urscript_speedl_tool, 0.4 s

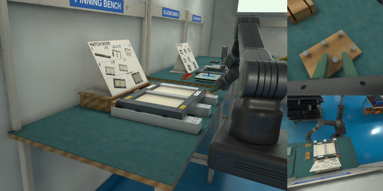R 465 379 1492, -40 68 61, 83 0 55, 26. Base. Camera 1202, 1 28 96, 100 -4 0

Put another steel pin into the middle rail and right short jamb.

speedl(in_tool([-0.001, -0.001, 0.002, 0.00, 0.00, 0.00]), a=5)
rq_move(254)
set_base([0.000, 0.000, 0.000])
